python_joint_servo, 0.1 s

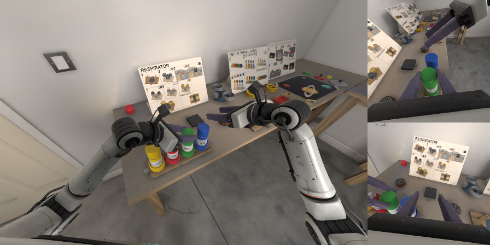R joints 29 21 -18 117 -138 78 -3, 565 -89 189, 63 52 -57, 64 -77 0, 64. L joints 23 24 -32 128 -146 76 7, 478 22 143, 56 -56 -61, -70 -71 0, 51. Torso joints 380. Base. Head 6 45. Camera 151 8 532, 71 7 -71, 10 -99 0
right.servo_j([0.512, 0.371, -0.320, 2.036, -2.409, 1.368, -0.052])
right.gripper.move(0.064)
left.servo_j([0.403, 0.413, -0.566, 2.232, -2.546, 1.334, 0.129])
left.gripper.move(0.051)
torso.move(0.380)
base.move(0.000, 0.000, 0.000)
head.move(0.102, 0.782)

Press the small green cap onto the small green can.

right.servo_j([0.511, 0.371, -0.320, 2.037, -2.409, 1.367, -0.052])
left.servo_j([0.400, 0.413, -0.568, 2.228, -2.543, 1.334, 0.129])
left.gripper.move(0.040)
